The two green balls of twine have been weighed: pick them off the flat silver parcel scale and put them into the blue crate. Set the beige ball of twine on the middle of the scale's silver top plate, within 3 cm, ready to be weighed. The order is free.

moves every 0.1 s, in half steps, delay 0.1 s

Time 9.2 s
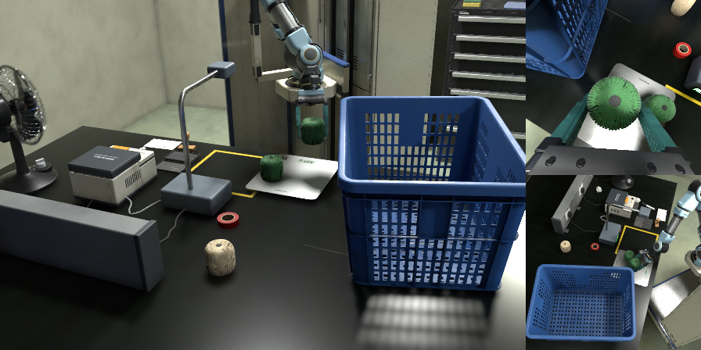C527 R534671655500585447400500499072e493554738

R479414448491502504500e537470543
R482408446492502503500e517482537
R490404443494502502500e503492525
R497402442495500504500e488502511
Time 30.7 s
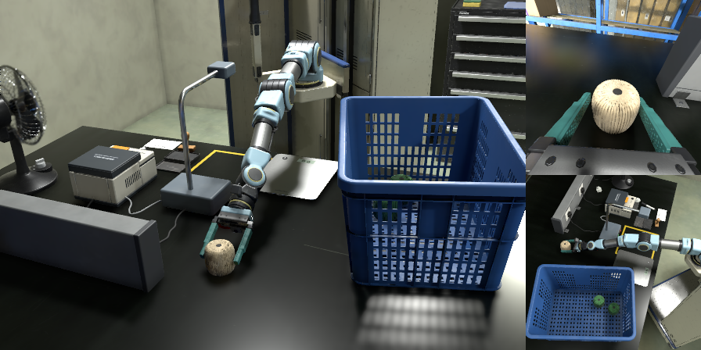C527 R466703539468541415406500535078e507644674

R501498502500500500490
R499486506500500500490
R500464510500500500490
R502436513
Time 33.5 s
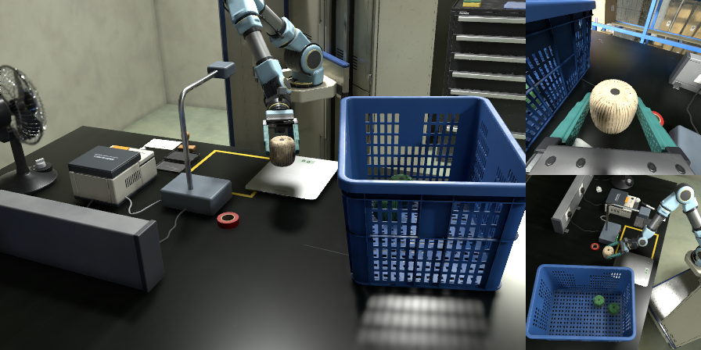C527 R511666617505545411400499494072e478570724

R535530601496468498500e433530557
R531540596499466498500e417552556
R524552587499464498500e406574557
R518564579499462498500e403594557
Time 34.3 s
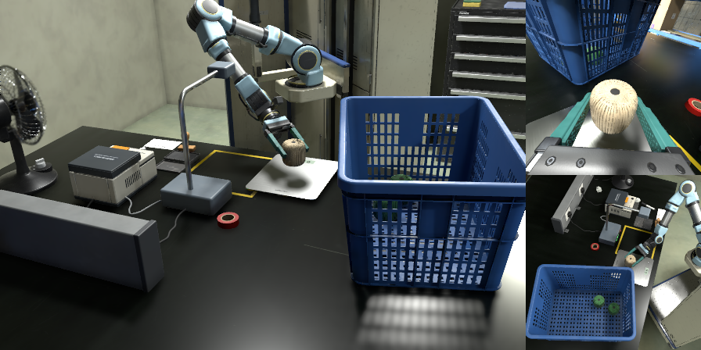C527 R522688655549541423416499446072e443602750

R504554522500488500500e474570515
R504542512500494500500e484550505
R501524504e493526500
Re499506498
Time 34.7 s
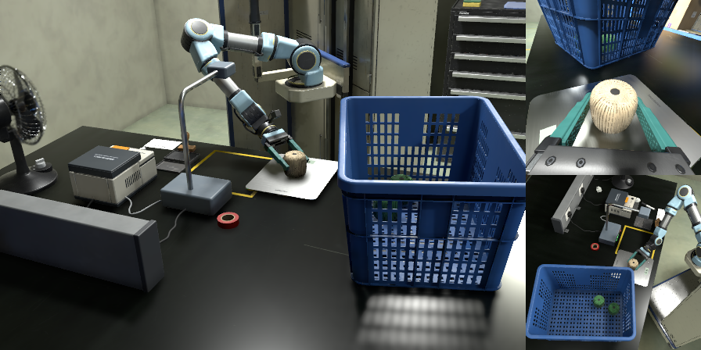C527 R522698659555541427420500440072e439613752

hold
hold
R498508501503500500510
hold
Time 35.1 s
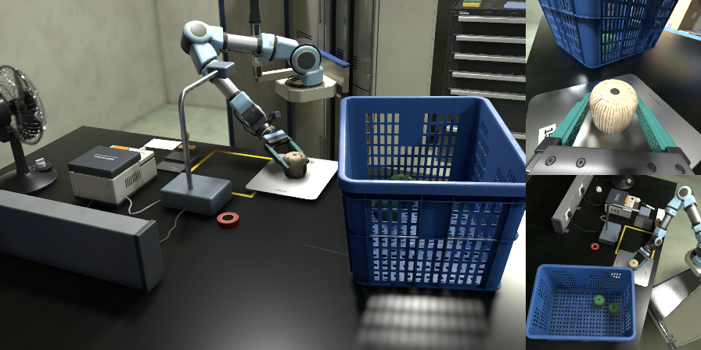C527 R522698659555540427420500440072e438614752

hold
hold
R501492502
R500470500
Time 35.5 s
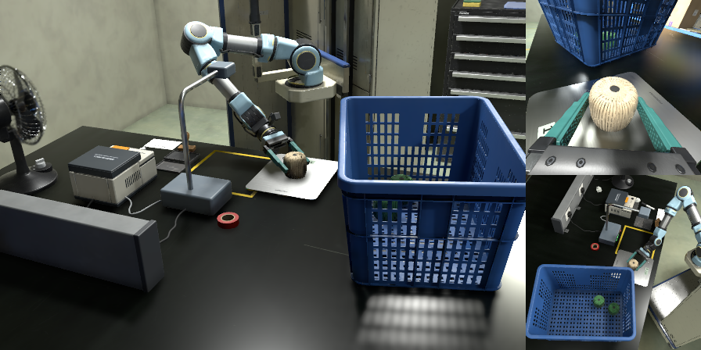C527 R522699659555541428420500439080e438615752

R500444500
R500422500
R500410500e518436541
R500404500e518442549
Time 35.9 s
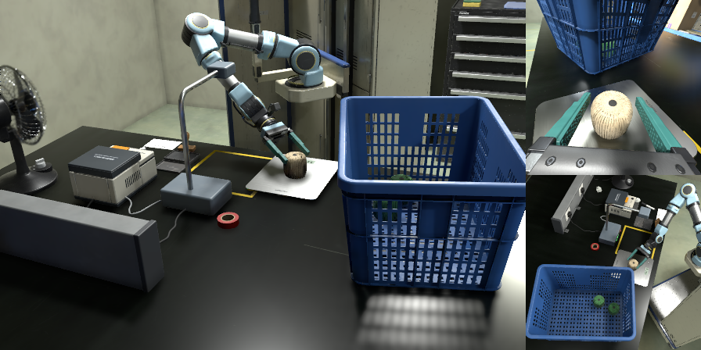C527 R522686659555542428420500440080e441602759

R500406500
R501416502
R501428502
R500456500
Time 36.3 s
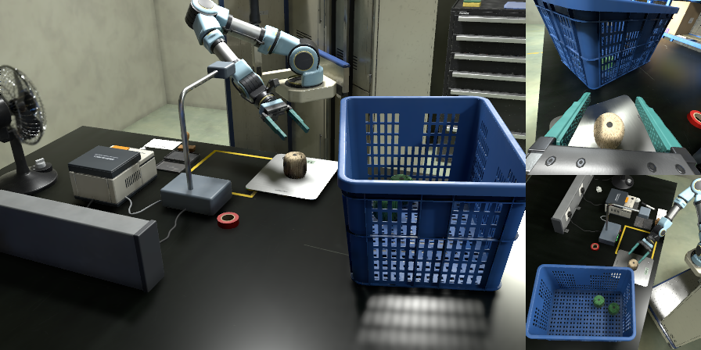C527 R522669659555542428420500440080e444595767

hold
R502498499
hold
hold
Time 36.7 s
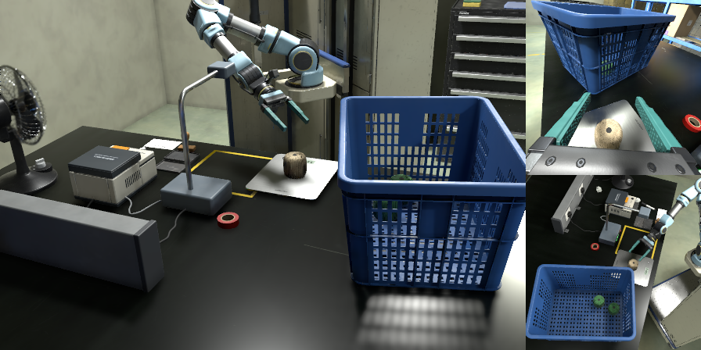C527 R522664659555542428420500439080e444594771

hold
hold
hold
hold
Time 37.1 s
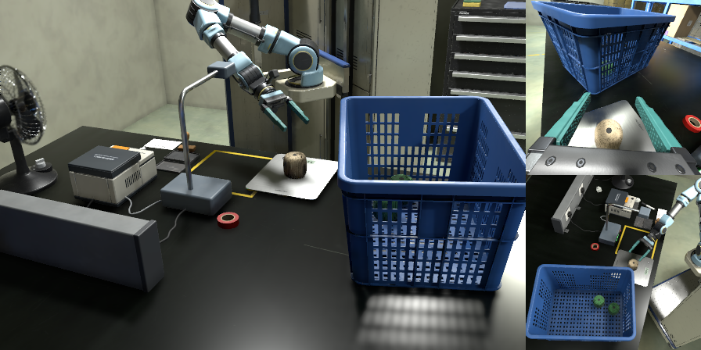C527 R522664659555542428420500439080e444594771

hold
hold
hold
hold
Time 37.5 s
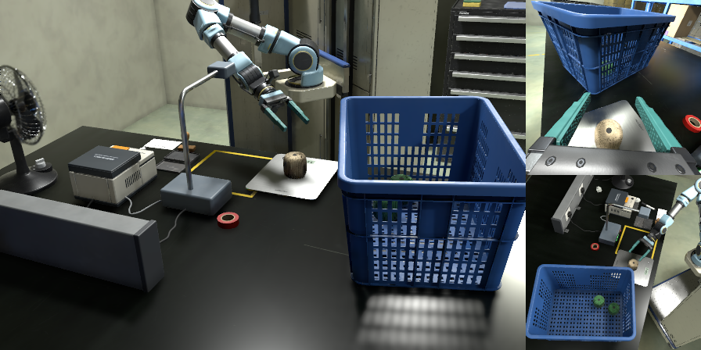C527 R522664659555542428420500439080e444595771

done
